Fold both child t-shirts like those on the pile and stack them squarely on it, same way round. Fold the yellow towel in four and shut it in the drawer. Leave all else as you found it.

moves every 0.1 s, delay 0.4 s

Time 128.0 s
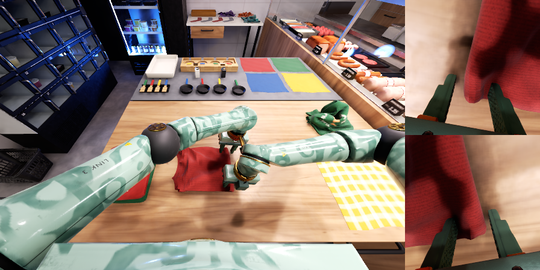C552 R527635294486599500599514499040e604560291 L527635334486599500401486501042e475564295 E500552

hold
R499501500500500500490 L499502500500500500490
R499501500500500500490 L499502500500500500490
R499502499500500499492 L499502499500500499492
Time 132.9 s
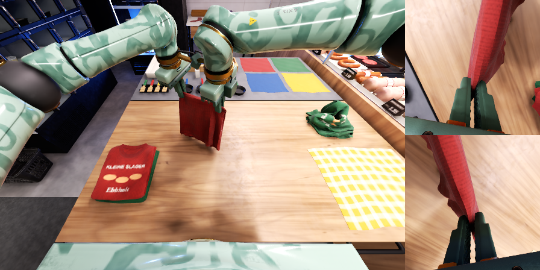C552 R514576339513597520553476581007e574512303 L480576361513597520447523419007e417536306 E500552

R504500532504486499500 L498500512504485499500
R503501532504485499500 L499500512504485500500
R504501532504485499500 L500501513504486500500
R504501531504486500500 L501502513503486500500e510495501
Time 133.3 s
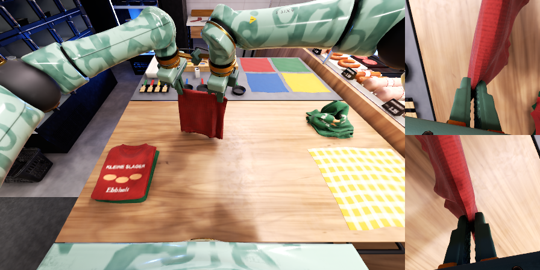C552 R516576353511596527533471590007e574513304 L479576367510596527467529410007e418535306 E500552

R502501526504489500500 L501501510503488500500
R501500518503492500500 L501500507502492500500
R500500509 L499500503501496500500
hold
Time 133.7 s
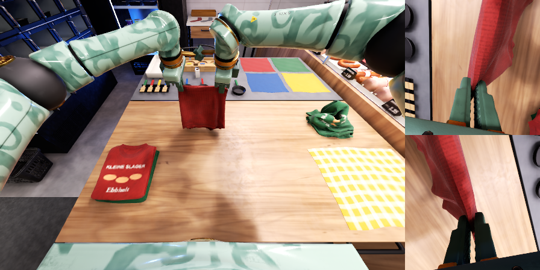C552 R518577367505594534512466593007e573517305 L478577373504594534488535407006e421535307 E500552

L500499499
R500499499500499500500
hold
hold
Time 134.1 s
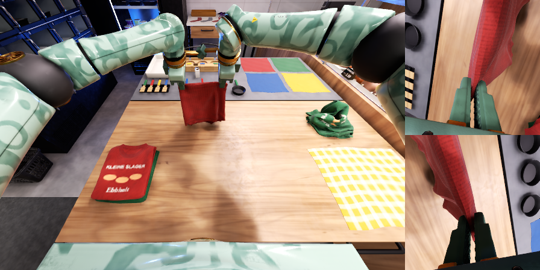C552 R519577376501593537501463593007e571520306 L478577376500593537500537407006e424534307 E500552

hold
R500498499 L500498499
R500491498501500500500e499492498 L500492499e501499499
R500482498e498483495 L500482499e503496497
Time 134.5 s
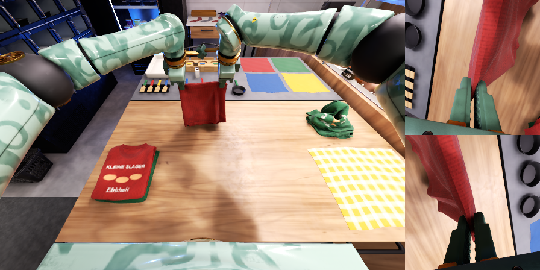C552 R519577376500593537500463593007e571520306 L478577376500593537500537407006e424534307 E500552

R500475498e496478494 L500475498501500500500e505491496
R500475498e495477494 L500476498e505487495
R500480499e495480495 L500480499e506487495
R500481500e495481496 L500481500e507487496
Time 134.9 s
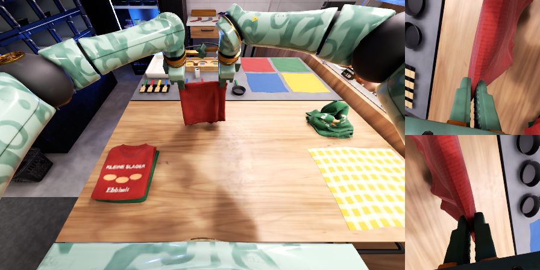C552 R519576376501593537500463593007e571519306 L478577376500593537500537407006e425534307 E500552

R501481501e495480496 L500481501e507487496
R501485500e495483496 L500485500e507490496
Re496490498 Le505498497
hold
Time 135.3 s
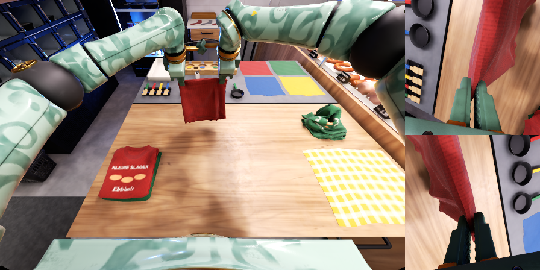C552 R519575379500593538500462593007e569518307 L478575379500593538500538407006e427538309 E500552

R500501500
hold
hold
hold
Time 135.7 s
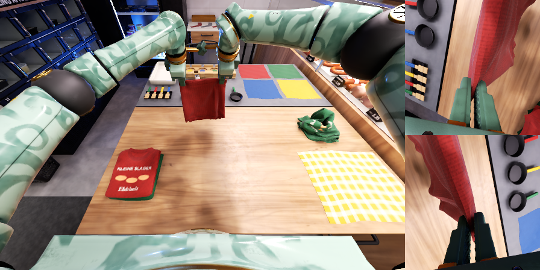C552 R519577382500593538500462593007e567519308 L478577382500593538500538407006e430542310 E500552

hold
B499503500
B496508500
B493514500
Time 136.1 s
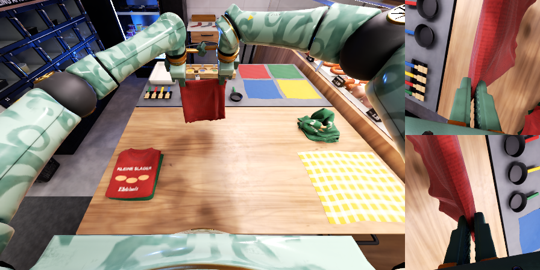C552 R519578382500593538500462593007e567519308 L478578382500593538500538407006e430543310 E500552

B490520500
B487525500
B484529499
B482534499
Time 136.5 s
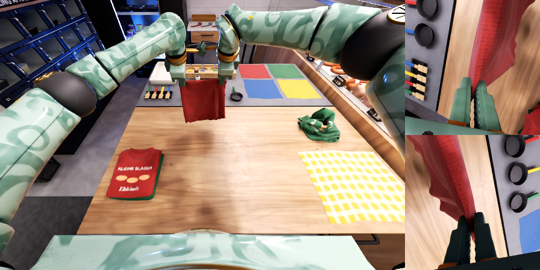C552 R519578382500593538501462593007e566519307 L478578382500593538500538407006e429542309 E500552

B481538500
B480541500
B478544499
B477545499
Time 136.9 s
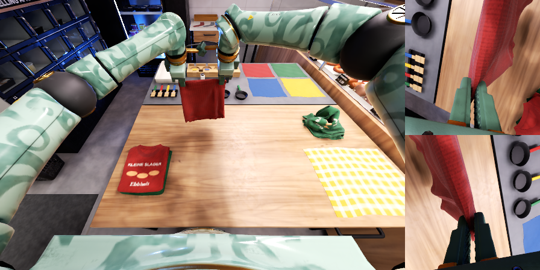C552 R519578382500593538500462593007e567519308 L478578382500593538500538407006e430542309 E500552

B476545500
L500499499 B477546500
B478545499
L500500500499500500500 B478543499
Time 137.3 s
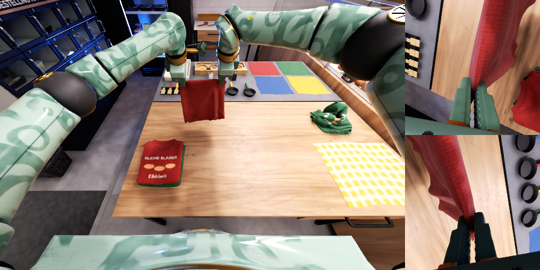C552 R519578382500593538500462593007e567519308 L478578382500593538500538407006e430542309 E500552

B479541500
B481538500
B482534499
B485529499
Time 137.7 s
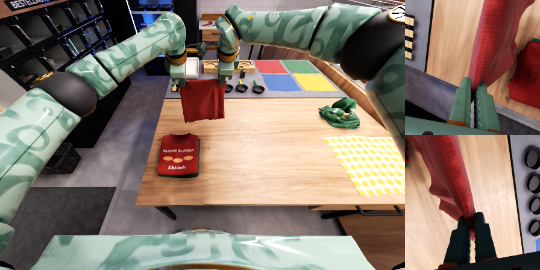C552 R519578382500593538500462593007e567519308 L478578382500593538500538407006e430542310 E500552

B487525500
B490519500
B493514500
B496508500
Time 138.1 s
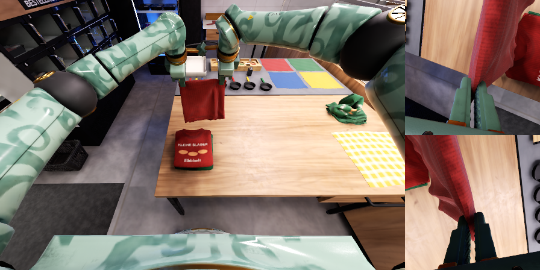C552 R519577382501593538500462593007e568519308 L479578382500593537500537407006e431542310 E500552

hold
hold
hold
hold
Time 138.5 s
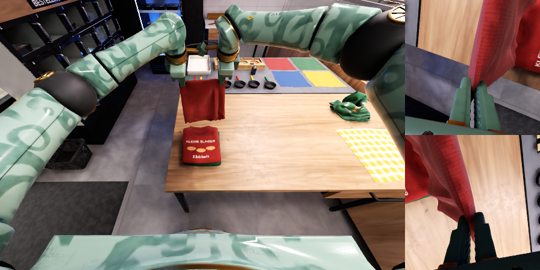C552 R519577382501593538500462593007e567519308 L479578382500593537500537407006e431542310 E500552

hold
hold
hold
hold
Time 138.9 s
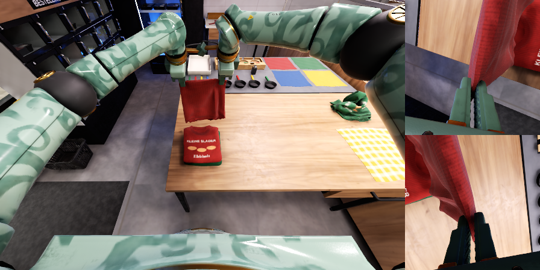C552 R519578382500593538500462593007e567519308 L478578382500593537500537407006e430542310 E500552

hold
hold
hold
hold
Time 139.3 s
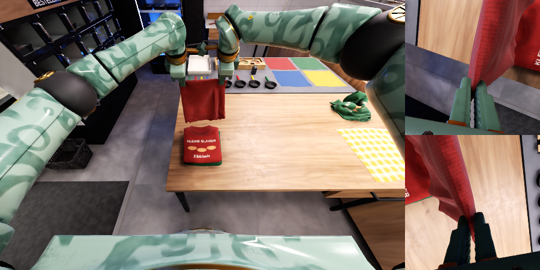C552 R519578382500593538500462593007e567519308 L478578382500593537500537407006e430542310 E500552

hold
hold
hold
hold
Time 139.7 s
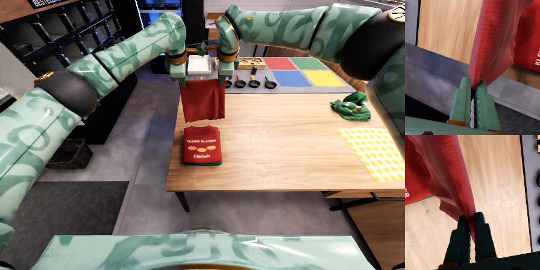C552 R519578382500593538500462593007e567519308 L478578382500593537500537407006e430542310 E500552

hold
R498502503 L498502502
R496506507500499500500 L496506506501499500500
R495510512501498500500 L495510511
R493513515 L493513514502499500500
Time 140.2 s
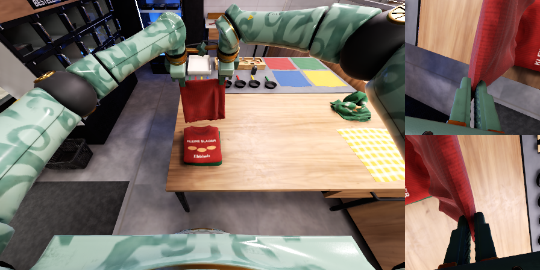C552 R519578382500593538500462593007e567519308 L478578382500593537500537407006e430542310 E500552

R493515516501499500500 L493514514502499500500
R493515515502499500500 L493515513502498500500
R494516513502498500500 L493516511
R495518510502498500500 L494518508502499501500
